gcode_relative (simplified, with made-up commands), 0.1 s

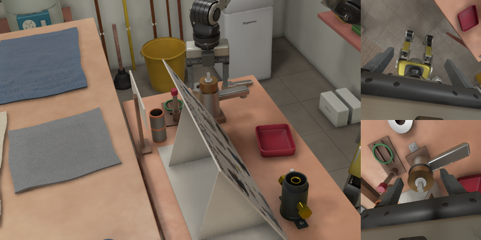R 411 -444 117, 1 0 -100, -71 71 -1, 80. L 278 17 364, 0 0 -100, 0 -100 0, 110. Base. Camera 1273 350 855, -55 -59 -59, -69 72 -8

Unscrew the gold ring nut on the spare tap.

T1 G91 G1 X0.0 Y0.0 Z0.0 A0.0 B0.0 C0.0 S40.0
